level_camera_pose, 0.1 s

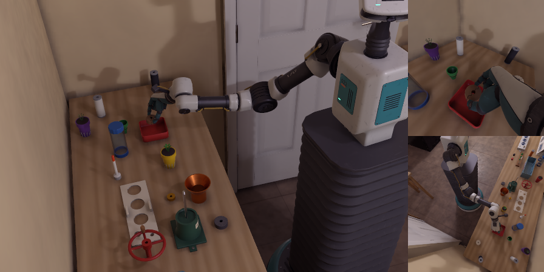R -272 1173 1532, -41 89 -21, -46 0 89, 26, tips 15 18 124, 15 74 126, 6 45 63, -10 42 56, -22 42 51. Base. Camera 2097, -3 64 77, 100 5 0
R432793633459589479454500589026t500500500i500500500m500500500r500500500l500500500 B500500500

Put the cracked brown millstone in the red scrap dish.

R432800633459589479454500589011t501512498i502488498l501499501
